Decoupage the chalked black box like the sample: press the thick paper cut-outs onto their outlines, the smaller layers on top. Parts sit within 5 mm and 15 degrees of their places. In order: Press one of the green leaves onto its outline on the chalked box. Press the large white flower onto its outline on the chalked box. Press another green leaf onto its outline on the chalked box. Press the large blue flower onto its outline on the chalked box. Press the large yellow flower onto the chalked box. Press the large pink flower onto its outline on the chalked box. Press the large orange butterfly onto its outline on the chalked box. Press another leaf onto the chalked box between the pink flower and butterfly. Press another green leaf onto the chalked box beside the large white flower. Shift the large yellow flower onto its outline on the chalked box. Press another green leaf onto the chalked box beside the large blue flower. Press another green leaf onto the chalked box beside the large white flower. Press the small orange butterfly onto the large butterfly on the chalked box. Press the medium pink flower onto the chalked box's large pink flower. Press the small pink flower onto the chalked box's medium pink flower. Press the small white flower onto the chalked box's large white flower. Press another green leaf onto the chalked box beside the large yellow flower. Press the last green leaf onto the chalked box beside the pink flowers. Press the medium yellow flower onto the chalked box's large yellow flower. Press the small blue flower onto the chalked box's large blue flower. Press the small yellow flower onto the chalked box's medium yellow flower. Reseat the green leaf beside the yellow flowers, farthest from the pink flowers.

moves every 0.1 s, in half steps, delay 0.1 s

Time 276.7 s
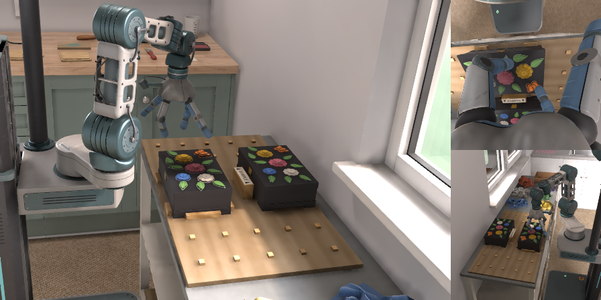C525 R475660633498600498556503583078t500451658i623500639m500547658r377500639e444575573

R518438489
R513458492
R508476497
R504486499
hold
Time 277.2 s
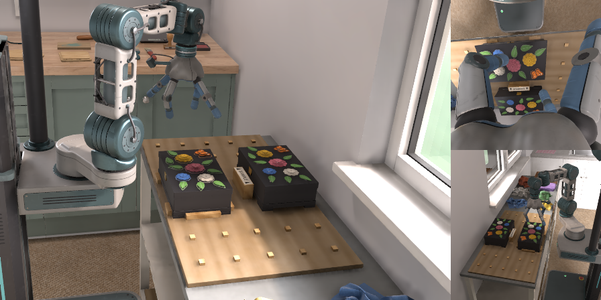C525 R480645630498600498556503583094t500443658i624500638m500557658r376500638e443575570

hold
hold
hold
hold
hold
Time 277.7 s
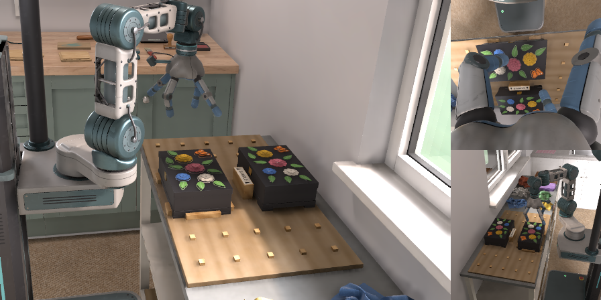C525 R480644630498600497556503583094t500443658i624500638m500557658r376500638e443575571

hold
hold
hold
hold
hold
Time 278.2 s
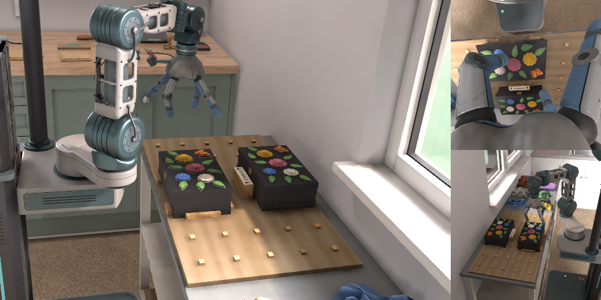C525 R480644630498600497556503583094t500443658i624500638m500557658r376500638e443575571

done
